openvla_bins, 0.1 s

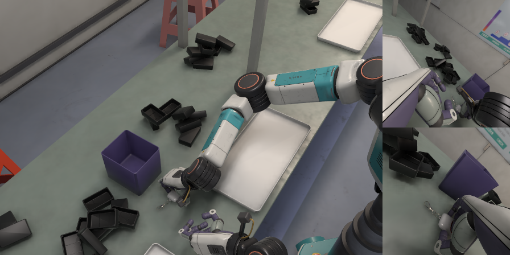R -50 219 1181, 4 69 72, -76 -45 47, 17, tips 17 23 104, 17 74 104, 6 36 86, -9 31 78, -19 32 71. L 15 229 964, -24 -40 88, 92 -40 6, 7, tips 17 -29 104, 18 -66 105, 6 -36 87, -8 -31 78, -18 -32 70. Camera 1020, 0 -67 -74

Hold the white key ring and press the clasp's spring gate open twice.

128 128 128 128 128 128 35 128 127 128 128 128 128 128 128 128 128 128 128 128 128 128 128 128 128 128 128 128 21 128 128 128 128 128 128 128 128 128 128 128 128 128 128 128
